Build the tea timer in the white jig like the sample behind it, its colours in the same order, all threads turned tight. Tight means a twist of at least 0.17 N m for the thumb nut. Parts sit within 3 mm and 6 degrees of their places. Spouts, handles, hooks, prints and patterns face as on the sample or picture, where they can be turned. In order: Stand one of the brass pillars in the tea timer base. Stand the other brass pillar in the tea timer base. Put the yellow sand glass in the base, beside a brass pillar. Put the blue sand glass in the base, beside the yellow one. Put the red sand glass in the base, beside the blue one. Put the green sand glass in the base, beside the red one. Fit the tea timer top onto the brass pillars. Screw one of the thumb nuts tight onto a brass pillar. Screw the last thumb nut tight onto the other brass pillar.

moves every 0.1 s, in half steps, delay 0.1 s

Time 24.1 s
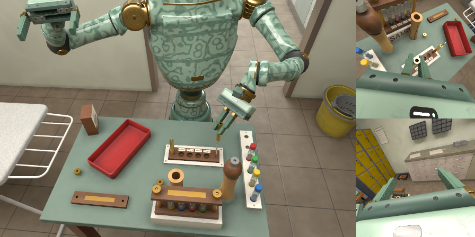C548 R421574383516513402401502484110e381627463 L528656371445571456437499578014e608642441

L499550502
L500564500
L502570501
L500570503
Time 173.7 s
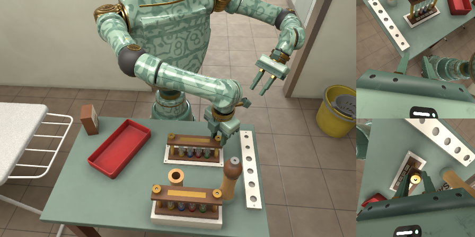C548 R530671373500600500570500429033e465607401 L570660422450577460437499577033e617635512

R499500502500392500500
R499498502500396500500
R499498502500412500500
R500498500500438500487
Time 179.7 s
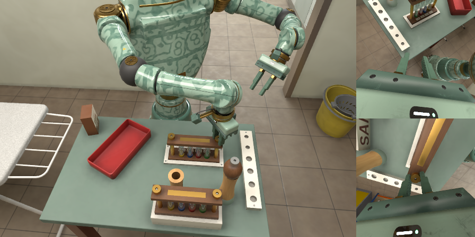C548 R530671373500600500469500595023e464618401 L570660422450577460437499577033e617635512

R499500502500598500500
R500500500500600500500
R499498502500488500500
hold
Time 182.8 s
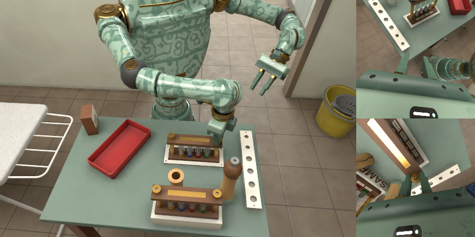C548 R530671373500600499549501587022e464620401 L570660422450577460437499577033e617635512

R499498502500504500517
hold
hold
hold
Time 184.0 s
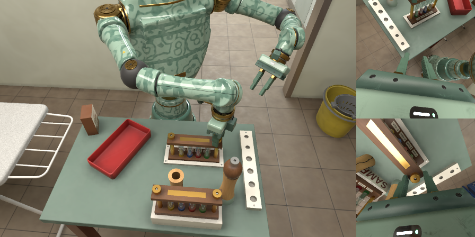C548 R530669373500600499551501586039e464619401 L570660422450577460437499577033e617635512

R493448507
R485452514
R476452524502502501500
R467452533
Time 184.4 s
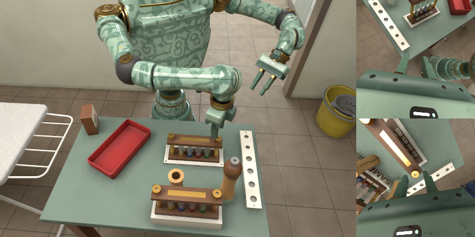C548 R528660375500600499551501586039e462614400 L570660422450577460437499577033e617635512

R465460536500502500500
R469470534
R477482526
R485488518
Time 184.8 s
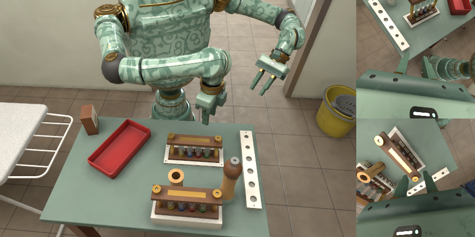C548 R521652383500600499552501585039e452611397 L570660422450577460437499577033e617635512

R491494509
hold
R499500502
hold
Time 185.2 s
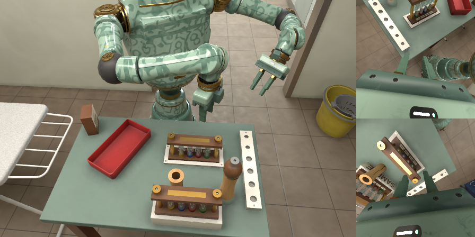C548 R520651384499600499552501585039e450610397 L570660422450577460437499577033e617635512

hold
hold
hold
hold
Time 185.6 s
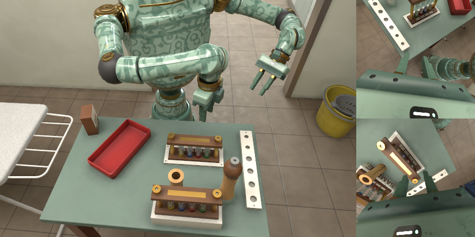C548 R520651384499600499552501585039e450610397 L570660422450577460437499577033e617635512

R500500500
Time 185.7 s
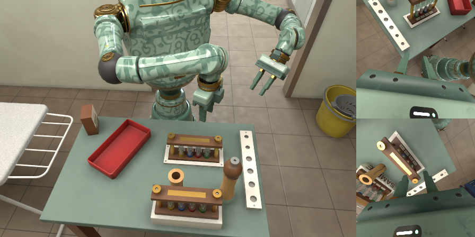C548 R520651384499600499552501585039e450610397 L570660422450577460437499577033e617635512

hold
hold
hold
hold
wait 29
done
